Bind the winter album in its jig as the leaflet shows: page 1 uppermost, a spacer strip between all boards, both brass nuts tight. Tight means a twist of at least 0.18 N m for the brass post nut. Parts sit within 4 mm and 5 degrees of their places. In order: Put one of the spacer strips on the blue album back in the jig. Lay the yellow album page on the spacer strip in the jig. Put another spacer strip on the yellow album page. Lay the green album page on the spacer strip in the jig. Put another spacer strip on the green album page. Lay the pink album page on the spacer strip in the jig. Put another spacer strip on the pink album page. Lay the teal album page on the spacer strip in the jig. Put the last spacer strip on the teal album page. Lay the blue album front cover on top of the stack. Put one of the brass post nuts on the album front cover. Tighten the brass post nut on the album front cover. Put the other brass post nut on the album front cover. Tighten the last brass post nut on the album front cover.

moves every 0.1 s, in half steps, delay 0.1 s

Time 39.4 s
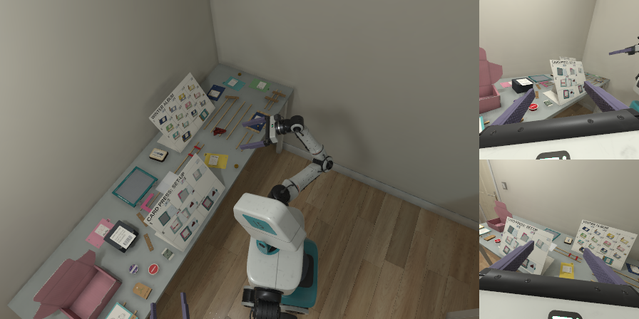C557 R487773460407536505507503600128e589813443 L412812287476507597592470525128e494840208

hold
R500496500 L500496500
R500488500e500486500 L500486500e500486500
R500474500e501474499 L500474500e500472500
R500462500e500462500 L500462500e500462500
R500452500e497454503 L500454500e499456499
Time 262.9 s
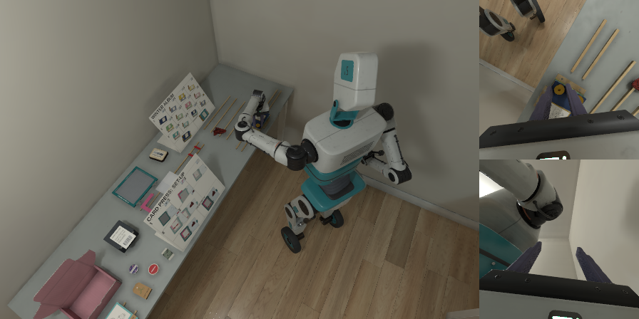C557 R644804497464411527540512591090e679813425 L509859543500600500403500477035e489779472

L500500500500396500500
L499500499500386500500
L500500500500384500500
L500500500500382500500
L500500500500382500500
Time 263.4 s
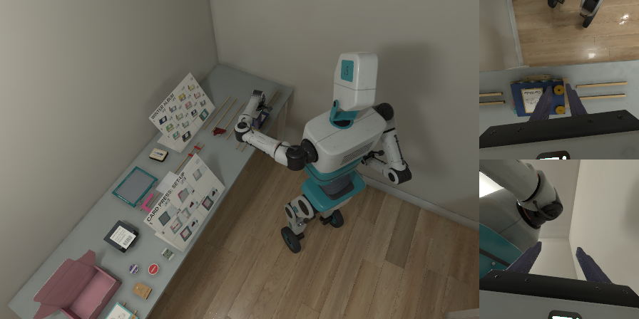C557 R644804497464411527540512591090e679813425 L509859543500600500467500405035e489781472

L500500500500382500500
L500500500500382500500e500498500
L500500500499382499500
L500500500500382500500
L500502500500382500500
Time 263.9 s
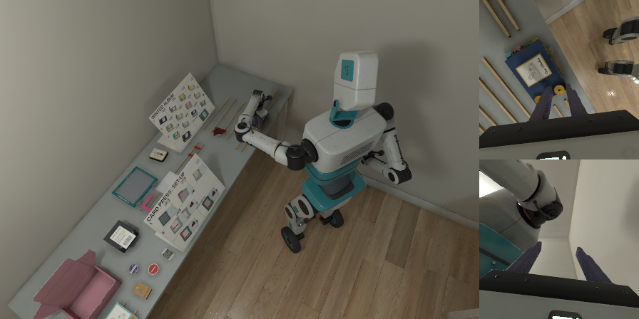C557 R644804497464411527540512591090e678813425 L509859543501600500571499429035e489781471

L500500500500382500500
L500500500500382500500
L500500500500382500500
L500500500500382500500
L500500500500382500500
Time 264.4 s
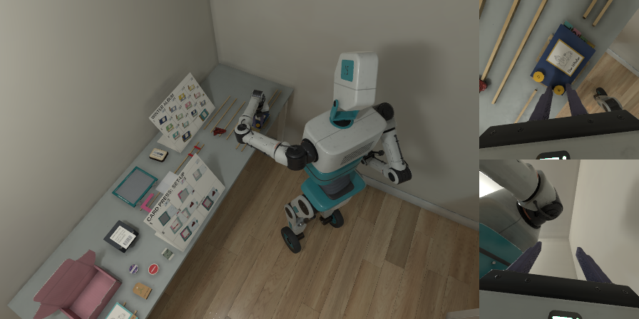C557 R644804497464411527540512591090e678813425 L509859543501600500595499532035e489783471

L500500500500382500500
L500500500499382499500
L500500500499384499500
L500500500499384501500
L500500500499382501500
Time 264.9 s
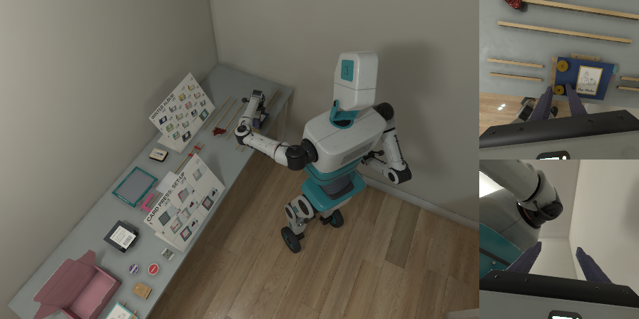C557 R644804497464411527540512591090e679813425 L509859543501600500513500599035e490785471

L501500501500382500500
L500500500500390500500
L500500500499406499500
L500500500499436499465
L500502500500470500500
